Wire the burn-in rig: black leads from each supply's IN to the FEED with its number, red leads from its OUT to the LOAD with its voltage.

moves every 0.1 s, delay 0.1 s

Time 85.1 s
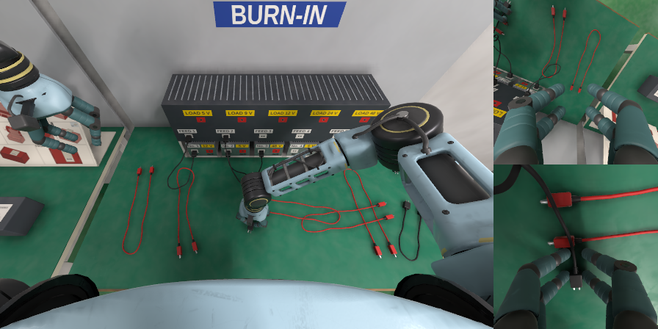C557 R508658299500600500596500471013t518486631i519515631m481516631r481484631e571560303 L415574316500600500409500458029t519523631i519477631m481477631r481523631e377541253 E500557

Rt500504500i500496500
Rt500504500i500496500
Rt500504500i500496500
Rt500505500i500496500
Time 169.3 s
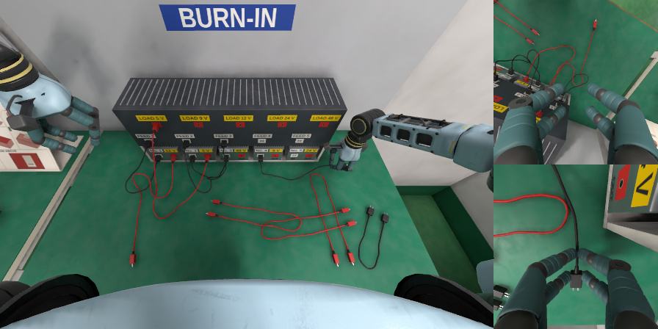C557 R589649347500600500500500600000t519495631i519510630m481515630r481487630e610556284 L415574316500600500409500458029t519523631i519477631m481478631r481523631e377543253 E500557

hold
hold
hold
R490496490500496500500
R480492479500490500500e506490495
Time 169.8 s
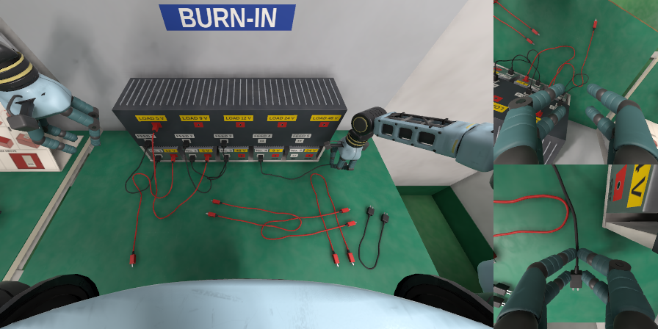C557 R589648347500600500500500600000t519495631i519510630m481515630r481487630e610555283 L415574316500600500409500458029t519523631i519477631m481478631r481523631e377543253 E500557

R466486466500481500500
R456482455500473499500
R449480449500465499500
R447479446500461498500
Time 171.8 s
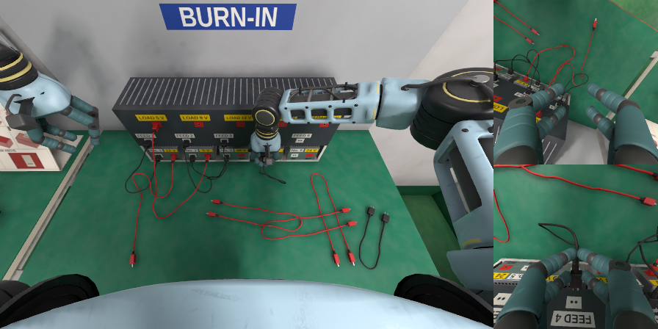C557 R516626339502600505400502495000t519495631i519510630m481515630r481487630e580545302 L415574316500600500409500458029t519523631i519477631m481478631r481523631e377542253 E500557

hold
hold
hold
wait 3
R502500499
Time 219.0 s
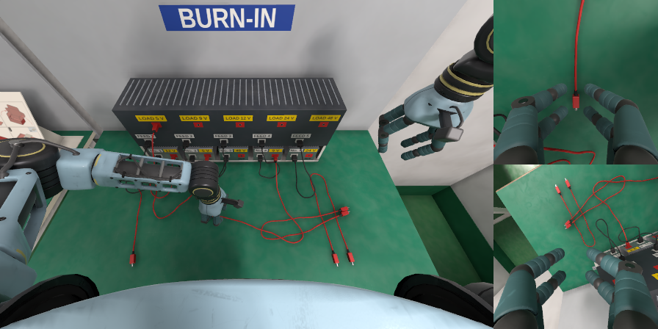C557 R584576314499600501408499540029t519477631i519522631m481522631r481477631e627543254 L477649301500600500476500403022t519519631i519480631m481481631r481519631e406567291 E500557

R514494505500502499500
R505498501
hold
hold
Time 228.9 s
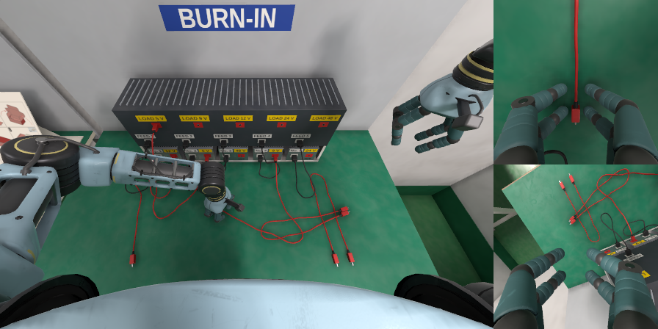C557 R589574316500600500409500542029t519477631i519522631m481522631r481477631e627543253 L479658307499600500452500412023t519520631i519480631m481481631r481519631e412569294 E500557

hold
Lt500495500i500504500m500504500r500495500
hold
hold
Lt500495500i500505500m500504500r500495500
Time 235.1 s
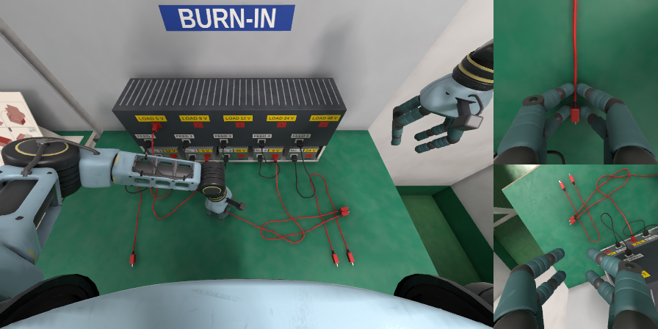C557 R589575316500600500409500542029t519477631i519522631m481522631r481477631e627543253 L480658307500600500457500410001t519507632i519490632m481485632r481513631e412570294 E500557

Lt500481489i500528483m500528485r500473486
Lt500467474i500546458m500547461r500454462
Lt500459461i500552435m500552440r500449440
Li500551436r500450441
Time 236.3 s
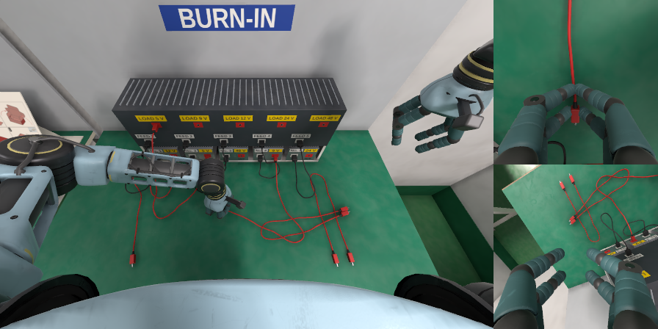C557 R589574315500600500409500542029t519477631i519522631m481522631r481477631e627543253 L480654306500600500457500410000t519504630i519494630m481489630r481510630e411568294 E500557

hold
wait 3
L495486502
L489471505e489482499
L482453510e480471496
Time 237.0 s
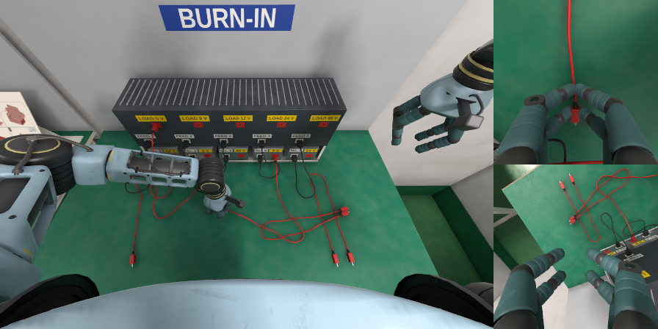C557 R589574315500600500409500542029t519477631i519522631m481522631r481477631e627543253 L480652307500600500457500410000t519504630i519494630m481489630r481510630e411568294 E500557

L478441514500502500500
L477435518500511501500
L477436521500522501500
L479443522501534501500
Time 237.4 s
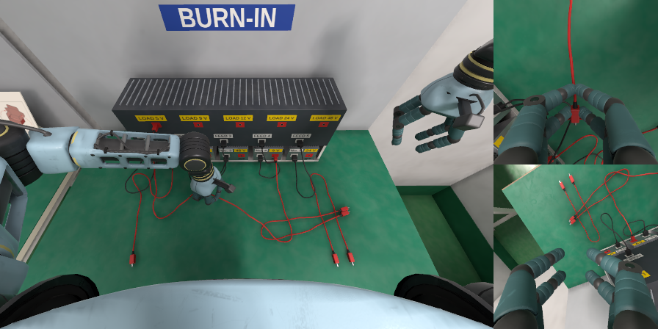C557 R589574315500600500409500542029t519477631i519522631m481522631r481477631e627543253 L473633312500600501452501413000t519504630i519494630m481489630r481510630e403558292 E500557

L482450523501543501500
L484456523501548501500
L486461525501549501500e495480496
L487464529502549500500
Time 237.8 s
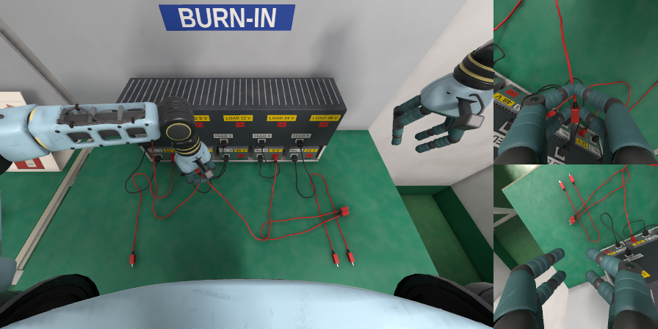C557 R589574316500600500409500542029t519477631i519522631m481522631r481477631e627543253 L467617320500600502417501444000t519503629i519494630m481489630r481510630e398550289 E500557

L487468533502547500500
L489475537502539500500
L491482539501530500500
L494491537501519500500
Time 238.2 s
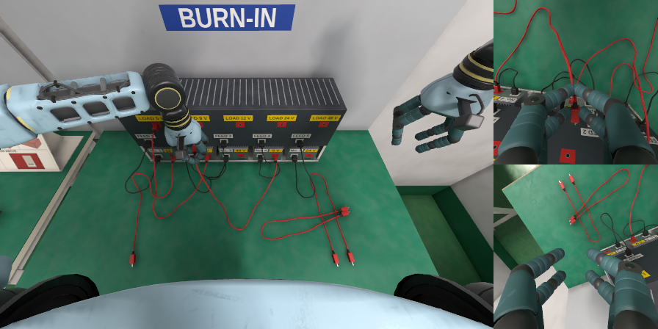C557 R589574316500600500409500542029t519477631i519522631m481522631r481477631e627543253 L464607331501600503400502490000t519503629i519494630m481489630r481510630e398545288 E500557

L497497533
L498501521
L499501511
hold
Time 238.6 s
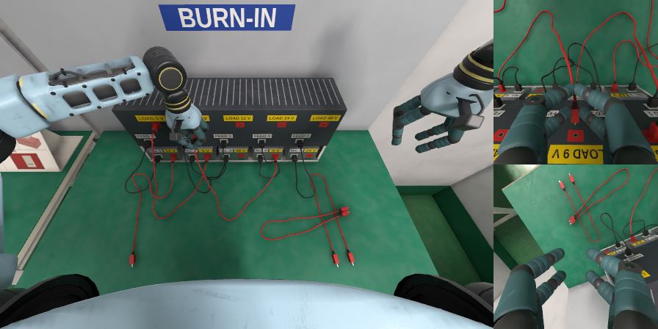C557 R589574315500600500409500542029t519477631i519522631m481522631r481477631e627543253 L463606341502600503400502503000t519503629i519494630m481489630r481510630e402545291 E500557

hold
hold
hold
L500500502500500501500
L500499506
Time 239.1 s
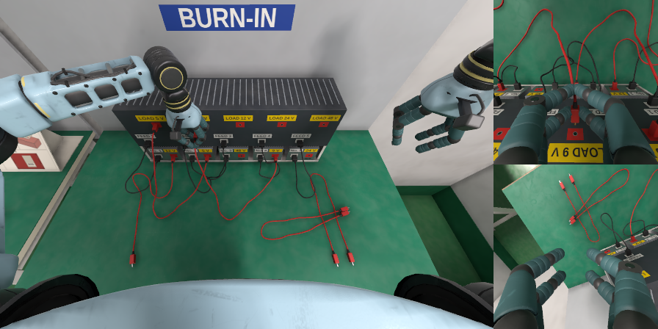C557 R589574315500600500409500542029t519477631i519522631m481522631r481477631e627543253 L463606342502600503400502503000t519503629i519494630m481489630r481510630e402545291 E500557

L500499508
L500499509
L499499508e506498504
L499499508e505497503
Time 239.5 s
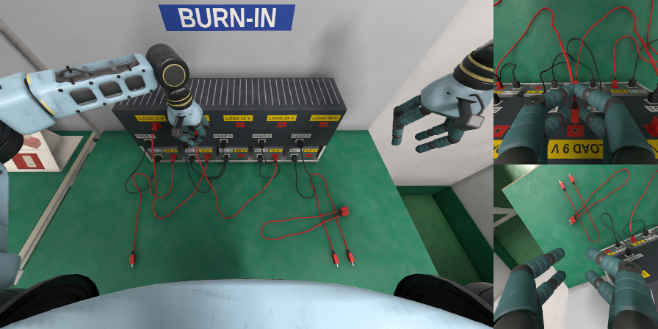C557 R589574315500600500409500542029t519477631i519522631m481522631r481477631e627543253 L463606344501600503400501503000t519503629i519494630m481489630r481510630e404545293 E500557

L499499507
L500500507
L500499507
L500499507
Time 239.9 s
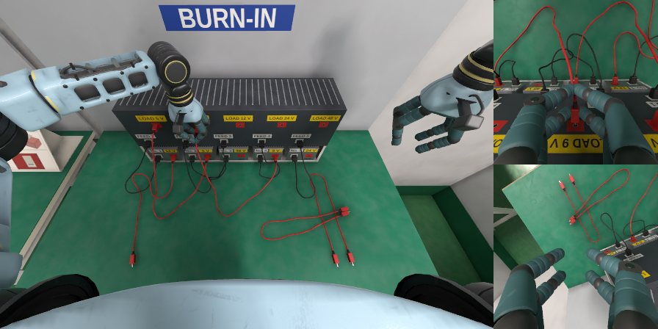C557 R589574315500600500409500542029t519477631i519522631m481522631r481477631e627543253 L463606347501600503400501503000t519503629i519494630m481489630r481510630e406545294 E500557

L499499508m500550441
L499499509
L499499511
L499500512
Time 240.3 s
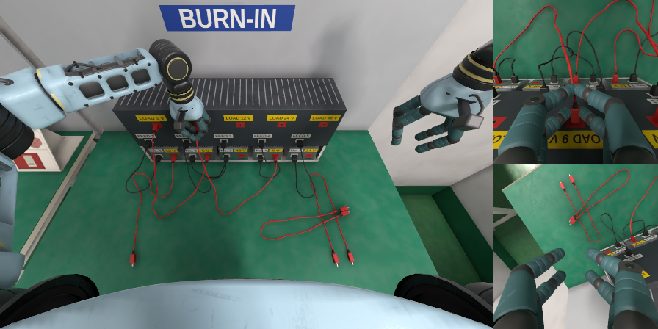C557 R589574316500600500409500542029t519477631i519522631m481522631r481477631e627543254 L463606350501600503400501503000t519503629i519494630m481489630r481510630e407545295 E500557

L499500510501499500500
L499499508
L499499506
L499499504
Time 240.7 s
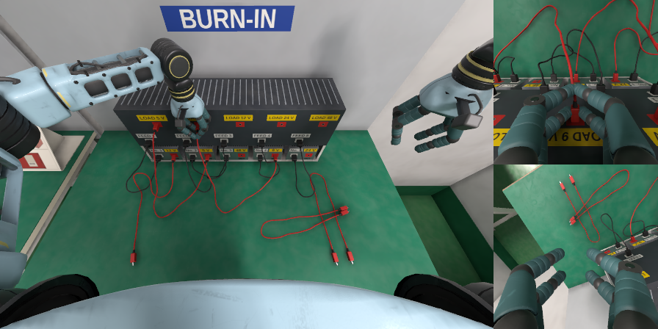C557 R589574316500600501409500542029t519477631i519522631m481522631r481477631e627543255 L463606352501600503400500502000t519503629i519494630m481489630r481510630e409545297 E500557

L499499503
hold
hold
hold
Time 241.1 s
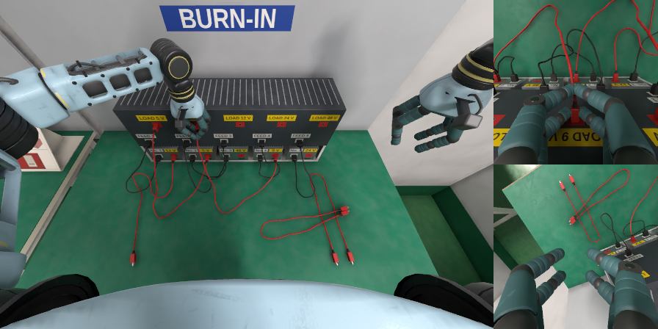C557 R589574316500600500409500542029t519477631i519522631m481522631r481477631e627543255 L463606351501600503400500502000t519503629i519494630m481489630r481510630e408545296 E500557

R496511497500502500500t500505500i500495500m500495500r500505500 L499499501501500500500
R492524493500505500500 L499499498t499464466i500548441m500550442r500451442
R487542488500510500500i500495500m500495500r500505500 Lt499473478i500541460m500544461r500457461
R483554483500514500500t500502500i500498500m500498500r500502500 Lt499495495i500515489m500520489r500481489
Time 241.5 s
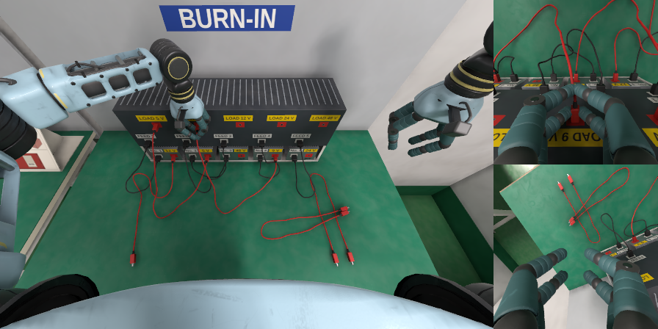C557 R588579315500600500411500545021t519481631i519519631m481518631r481481631e627544253 L463606350500600503400500502000t519503629i519494630m481489630r481510630e408545295 E500557

R481563479500518500500t500509497i500485495m500486495r500514495 Lt499514501i500490500m500495500r500506500
R479567477500521501500t500503500i500498500m500498500r500503500 Lt499516503i500485502m500492501r500510501
R479569476500523501500t500510497i500484494m500485494r500515494 Lt500517503i500483503m500491501r500510501
R478569476500524501500t500497501i500503501m500503501r500497501 Lt500507501i500484502
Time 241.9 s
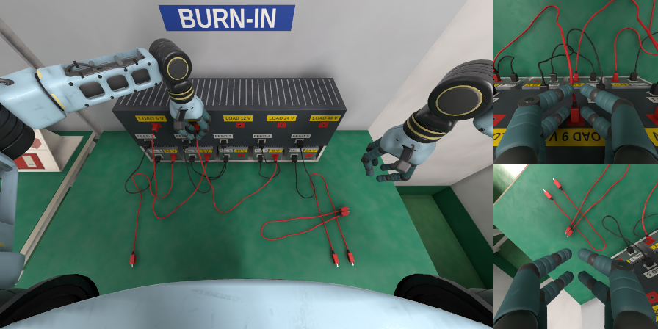C557 R582600308501600500422500563008t519487630i519511630m481511629r481489629e628547248 L463606350500600504400500502013t518516631i519487630m481483631r481516631e407545295 E500557

R478570476500525501500t500497501i500505502m500505502r500495502 Lt500501500i500487502m500498500r500502500
R478570476500524501500t500495502e499510510
R479570477500523501500e496511516 Li500490502
R481568478500521500500e495511521 L501498497t500502500i500487502m500498500r500502500
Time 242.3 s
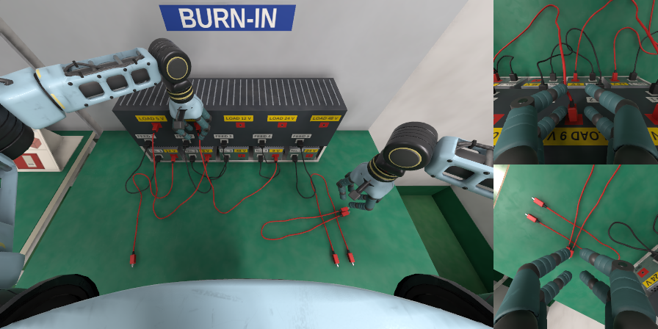C557 R575623301500600499442501582012t519485631i519514631m481514631r481486631e628551248 L463606350501600504400500502023t518520631i519481630m481480631r481520631e407545294 E500557

R483563481501518500500 L501490491
R487555484501515500500 L501479483i500487502
R491544488501510501500 L502471466500499500500i500487502
R495534492 L501469452500498500500i500502500e479484483
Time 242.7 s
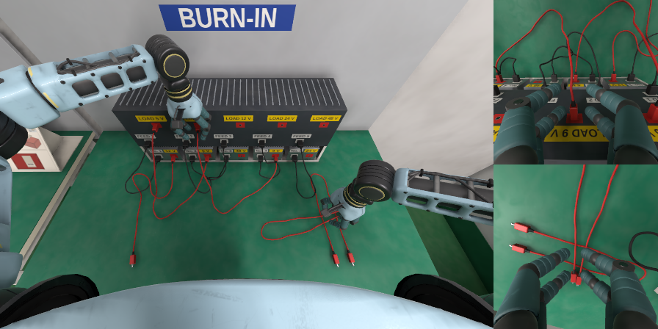C557 R569643295500600499460501592014t519485631i519515631m481515631r481485631e626555255 L463602347501600504400501502035t518522631i519471632m481478631r481522631e406544293 E500557

R497521496 L499477446499496500500i500507499e477488481
R498510498500501500500 L495485448498494500500i500508499
L486488456498492500500
L473486464498490500500
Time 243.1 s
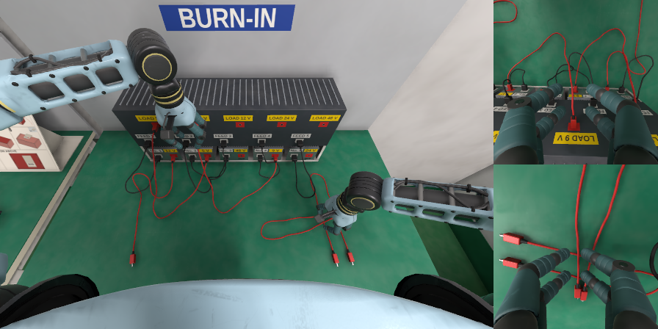C557 R568650294500600500463500593014t519485631i519515631m481515631r481485631e625558259 L462595331500600504400501497031t518522631i519475631m481478631r481522631e399540288 E500557

L456481472498487500500i500502500
L441475477498484500500
L430470481498482500500
L424468483498481500500
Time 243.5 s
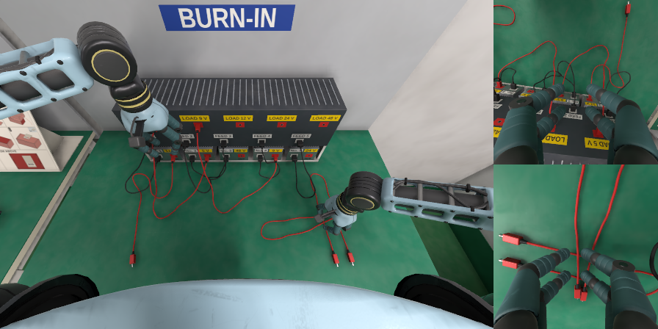C557 R568650294500600499463500593014t519485631i519515631m481515631r481485631e625558259 L448588322500600503402501483029t518522631i519477631m481478631r481522631e388540277 E500557

L425469484498482500500
L430471486498484501500
L441475488498487501500
L453479491498491501500
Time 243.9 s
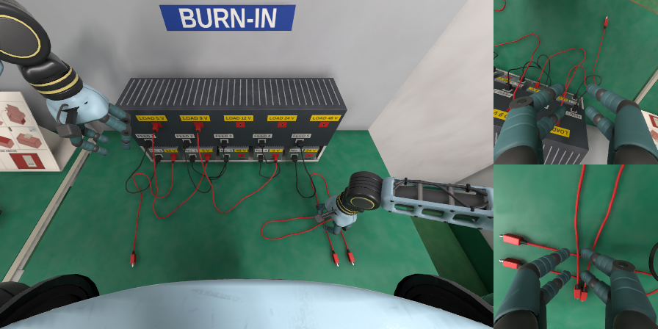C557 R568650294500600500463500593014t519485631i519515631m481515631r481485631e625558259 L425579318501600501407501464028t518522631i519478631m481478631r481522631e379542260 E500557

L470487494
hold
L495497498500499501500
hold
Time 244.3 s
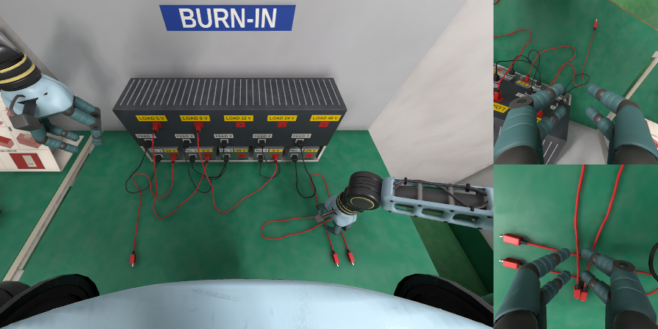C557 R568650294500600500463500593014t519485631i519515631m481515631r481485631e625558259 L415575316500600500409500458028t518522631i519478631m481478631r481522631e377543254 E500557

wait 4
R501500499
hold
hold
hold
R501506499
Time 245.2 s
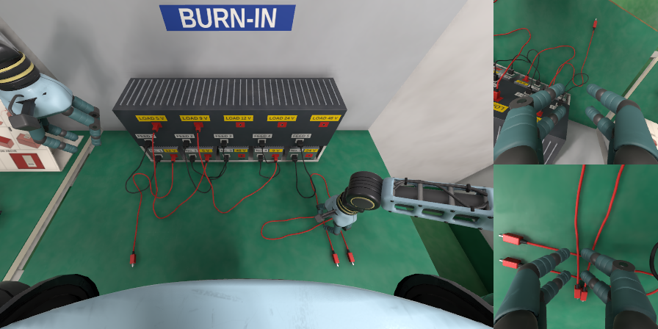C557 R568650294500600500463500593014t519485631i519515631m481515631r481485631e625558259 L415574316500600500409500458028t518522631i519478631m481478631r481522631e377543254 E500557

R501512499
R501516499
R500516499
R500513499
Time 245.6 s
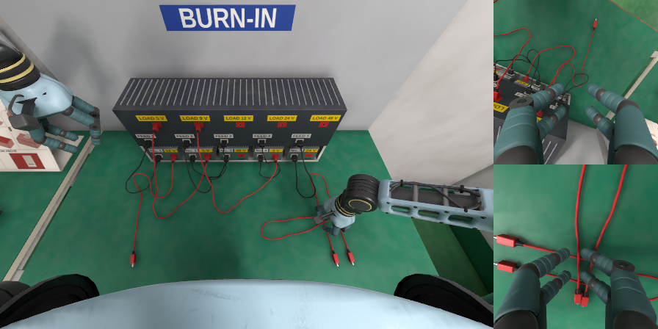C557 R569654294500600499463501593014t519485631i519515631m481515631r481485631e624559260 L415574316500600500409500458028t518522631i519478631m481478631r481522631e377543254 E500557

R500510499
R500506499501500500500
R501504499t500505500i500495500m500495500r500505500
hold
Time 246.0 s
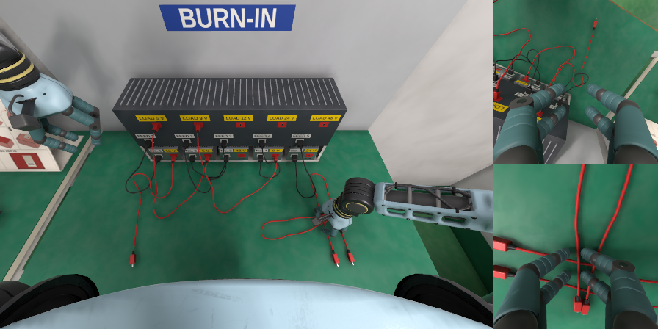C557 R569657294500600500463500593014t519485631i519515631m481515631r481485631e624561261 L415574316500600500409500458028t518522631i519478631m481478631r481522631e377543254 E500557

Rt500505500i500495500m500495500r500505500
Rt500505500i500494500m500495500r500505500
Rt500505500i500494499m500495500r500505500
Rt500505500i500493499m500495500r500505500
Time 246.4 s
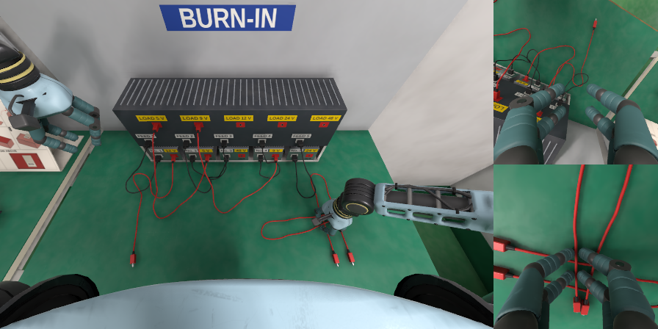C557 R569658294500600500463500593004t519492631i519511632m481509631r481491631e624561261 L415574316500600500409500458028t518522631i519478631m481478631r481522631e377543254 E500557

Rt500505500i500493499m500495500r500505500
Rt500505500m500494499r500506499
Rt500506499i500492499m500493499r500507499
Rt500510495i500484493m500485493r500515493
Rt500527482i500460471m500461471r500539471
Rt500539465i500448442m500449442r500551442
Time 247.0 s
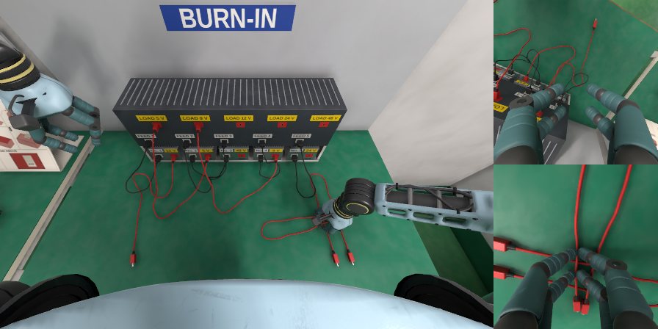C557 R569657294500600500463499593000t519495632i519510633m481508633r481492633e624561261 L415574316500600500409500458028t518522631i519478631m481478631r481522631e377543254 E500557

R501502498499501500500t500542459i500447432m500448431r500551432
R502502492499508500500t500539461i500449434
R503501487500516500500t500538463m500450433r500548434
R505501482500523500500
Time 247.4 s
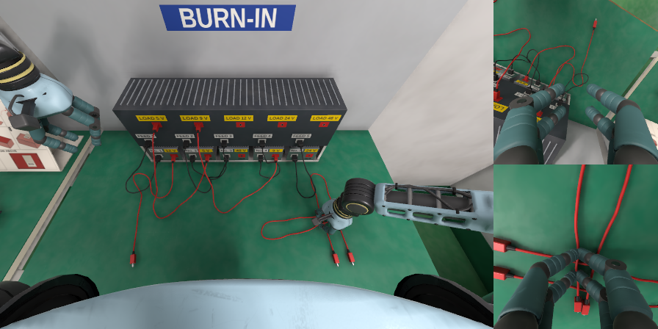C557 R569658294500600500465500594000t518499630i519507632m481505632r481496631e624561261 L415574316500600500409500458028t518522631i519478631m481478631r481522631e377543254 E500557

R505501481500525500500 L501499498
R505501481500525500500
R504501482499522500500
R503501487499516500500
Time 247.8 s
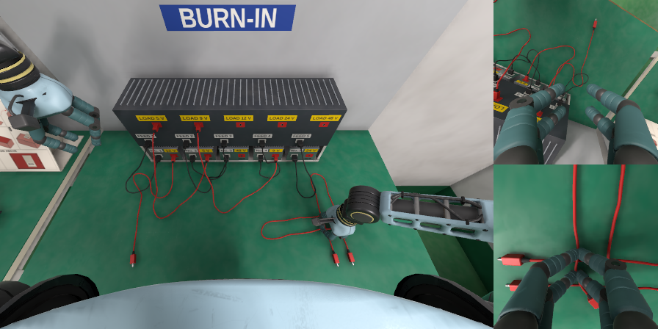C557 R570658289500600501490499599000t518499630i519507632m481505632r481496631e625561257 L415574316500600500409500458028t518522631i519478631m481478631r481522631e377543254 E500557

R502501492t500537465i500450436m500450435r500548436
Rt500528477i500456456m500456455r500542456
Rt500504495i500482487m500482486r500516487
Rt500484501i500509499m500511499r500488499
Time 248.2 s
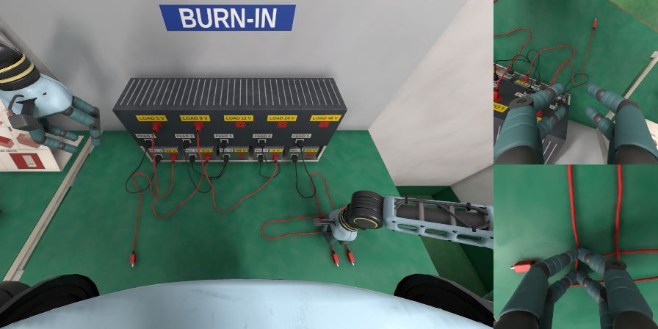C557 R571658286500600500504500600000t518499630i519507632m481505632r481496631e626560254 L415574316500600500409500458028t518522631i519478631m481478631r481522631e377543254 E500557

Rt500482502i500514500m500515500r500483500
Rt500482502i500516501m500517501r500482501
Rt500492501i500509501m500510501r500490501
Rt500496500m500506500r500497500
